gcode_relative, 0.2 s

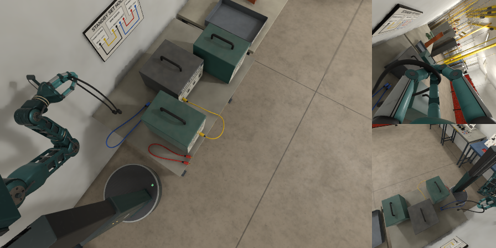R 398 -387 1381, 20 -97 -14, -83 -25 50, 0, tips 0 -6 154, 6 3 154, -5 3 155. Base. Camera -278 -508 2102, 24 -16 -96, -64 -77 -3

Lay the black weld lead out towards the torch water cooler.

G91 G1 X0.0 Y0.0 Z0.0 A0.0 B0.0 C0.0 S52.0
